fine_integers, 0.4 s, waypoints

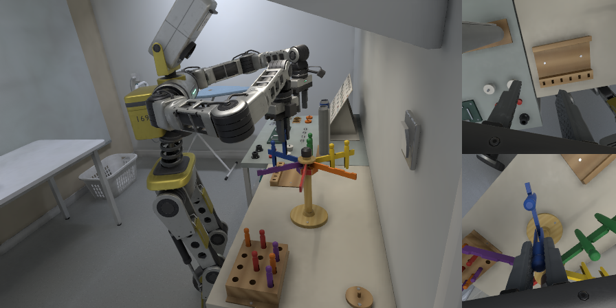R 406 -185 274, 0 0 -100, 73 68 0, 14. L 517 98 282, 1 0 -100, -66 -75 0, 45. Base. Camera 301 -1077 628, -7 91 -40, 99 2 -13
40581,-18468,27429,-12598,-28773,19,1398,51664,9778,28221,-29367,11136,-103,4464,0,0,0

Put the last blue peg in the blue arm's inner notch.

40523,-18499,23168,-12774,-28697,112,0,51659,9778,28227,-29370,11138,-104,4464,-1,2,0
